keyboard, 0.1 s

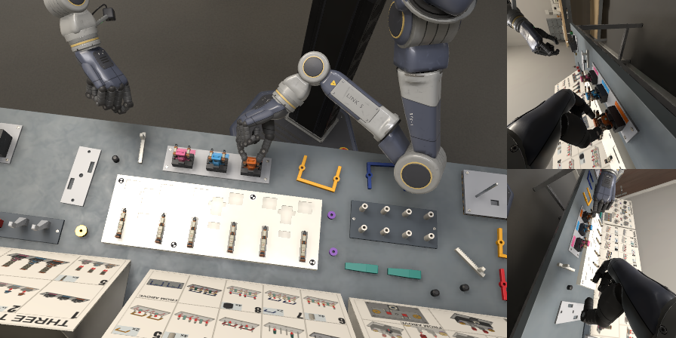R -305 889 477, -27 81 -51, 86 -3 -50, 19, tips 16 23 107, 17 71 108, 6 44 74, -10 40 66, -21 39 60. L 19 939 389, -9 59 -81, 99 1 -11, 9, tips 16 -29 124, 16 -63 125, 7 -45 63, -10 -43 56, -22 -42 51. Base. Camera 1006, 2 93 36, 100 -2 0

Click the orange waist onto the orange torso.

L> x9 thumb -1 3 0 index -1 -3 0
